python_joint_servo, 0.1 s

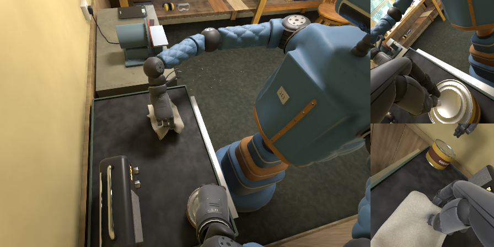R joints 82 21 -72 60 105 -74 -57, 593 -83 66, -1 1 -100, 0 100 1, 0, tips 17 49 121, 26 69 124, 6 45 63, -14 43 56. L joints 90 40 -70 65 117 -100 -79, 538 262 157, 0 1 -100, 34 94 0, 0, tips 13 -41 121, 24 -50 125, 6 -44 69, -13 -41 61. Torso joints 405. Camera 644 303 670, -17 -51 -84, -97 25 4
right.servo_j([1.437, 0.371, -1.261, 1.044, 1.830, -1.300, -0.987])
right.gripper.move(0.000)
right.move_thumb(0.017, 0.049, 0.121)
right.move_index(0.026, 0.069, 0.124)
right.move_middle(0.006, 0.045, 0.063)
right.move_ring(-0.014, 0.043, 0.056)
left.servo_j([1.569, 0.702, -1.215, 1.135, 2.040, -1.751, -1.373])
left.gripper.move(0.000)
left.move_thumb(0.013, -0.041, 0.121)
left.move_index(0.024, -0.050, 0.125)
left.move_middle(0.006, -0.044, 0.069)
left.move_ring(-0.013, -0.041, 0.061)
torso.move(0.405)

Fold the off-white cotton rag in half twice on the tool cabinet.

right.servo_j([1.441, 0.381, -1.245, 1.046, 1.845, -1.314, -0.992])
right.move_thumb(0.019, 0.060, 0.116)
right.move_index(0.024, 0.054, 0.120)
right.move_ring(-0.013, 0.043, 0.056)
left.move_thumb(0.014, -0.043, 0.121)
left.move_index(0.024, -0.049, 0.124)
left.move_middle(0.006, -0.044, 0.070)
left.move_ring(-0.013, -0.041, 0.062)
